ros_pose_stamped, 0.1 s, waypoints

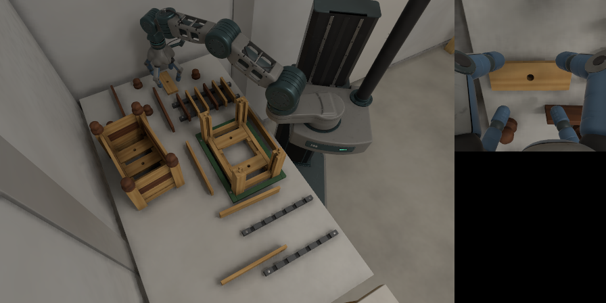R -79 -662 53, 0 0 -100, 99 -14 0, 94, tips 0 -57 158, 57 0 158, 0 57 158, -57 0 158. Base. Camera 809 -260 979, -51 -7 -86, -15 99 1
pose: {position: {x: -0.0794, y: -0.6622, z: 0.0528}, orientation: {x: 0.754, y: 0.656, z: -0.001, w: 0.001}}
gripper: {position: 0.0945}
thumb: {thumb_x: 0.0000, thumb_y: -0.0567, thumb_z: 0.1577}
index: {index_x: 0.0566, index_y: 0.0000, index_z: 0.1575}
middle: {middle_x: 0.0000, middle_y: 0.0568, middle_z: 0.1577}
ring: {ring_x: -0.0569, ring_y: 0.0000, ring_z: 0.1577}
base: {forward: 0.0000, left: 0.0000, turn_left: 0.000}

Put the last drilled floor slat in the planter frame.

pose: {position: {x: -0.0793, y: -0.6636, z: 0.0349}, orientation: {x: 0.753, y: 0.658, z: -0.002, w: -0.002}}
gripper: {position: 0.0943}
thumb: {thumb_x: 0.0000, thumb_y: -0.0566, thumb_z: 0.1578}
index: {index_x: 0.0566, index_y: 0.0000, index_z: 0.1576}
middle: {middle_x: 0.0000, middle_y: 0.0564, middle_z: 0.1579}
ring: {ring_x: -0.0567, ring_y: 0.0000, ring_z: 0.1578}
base: {forward: 0.0003, left: 0.0000, turn_left: -0.001}
